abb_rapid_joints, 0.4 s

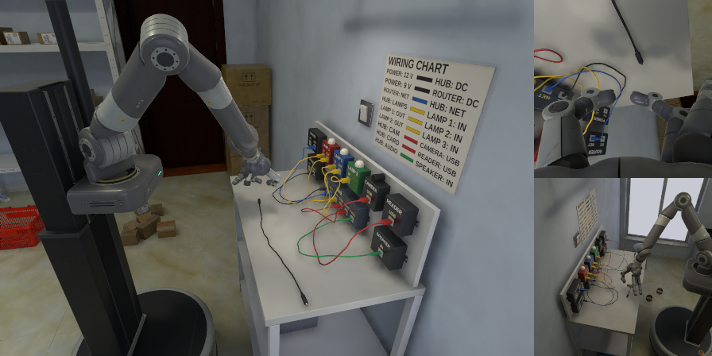R joints 32 41 51 127 -64 7 -89, 542 211 107, 27 45 -85, -88 47 -4, 22, tips 0 -24 158, 30 125 157, 0 22 160, -30 121 160. Torso joints 780. Camera 507 -860 671, 4 89 -45, 100 -4 -1
MoveAbsJ [32.2,41.3,50.7,127.4,-64.4,7.4,-88.5], vmax, fine, tool0;
g_MoveTo 22.4;
Set_thumb [0.0,-23.9,157.9];
Set_index [30.3,124.7,156.9];
Set_middle [0.0,21.8,160.1];
Set_ring [-30.3,120.9,160.4];
Set_torso [780.0];

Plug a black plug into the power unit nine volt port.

MoveAbsJ [37.3,54.0,57.8,124.5,-65.1,19.3,-104.5], vmax, fine, tool0;
g_MoveTo 21.9;
Set_thumb [0.0,-23.9,158.0];
Set_index [30.3,125.0,157.2];
Set_middle [0.0,21.6,160.5];
Set_ring [-30.3,124.7,156.7];
